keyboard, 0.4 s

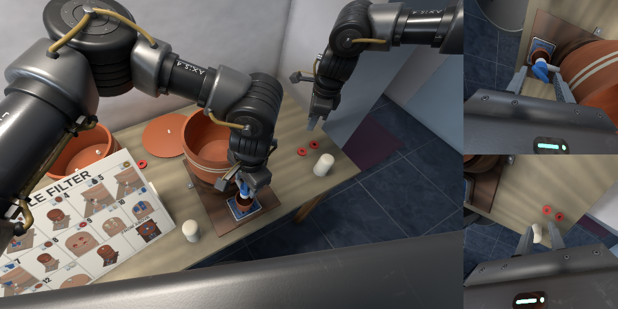R 244 525 456, 0 100 0, 29 0 96, 30. L 38 541 253, 0 100 0, -56 0 83, 53. Base. Head -7 57. Camera 718, 0 84 54, 100 0 0

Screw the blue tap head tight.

L> q49
